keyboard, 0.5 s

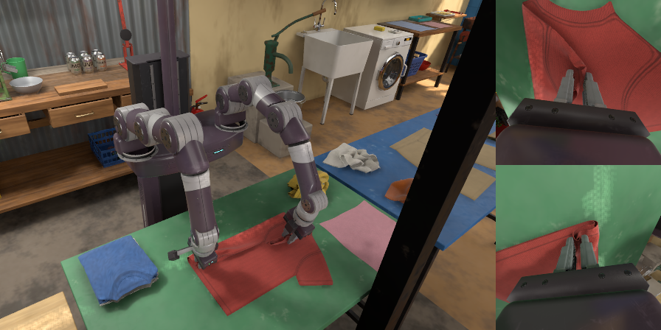R -97 879 777, -10 92 37, -57 -36 74, 14. L 196 878 903, -21 94 27, 57 34 -75, 21. Base. Camera 1709, 3 55 84, 100 -6 0

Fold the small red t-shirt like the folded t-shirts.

R> d2 w1 l1 z20 L> d1 r1 s1 z17
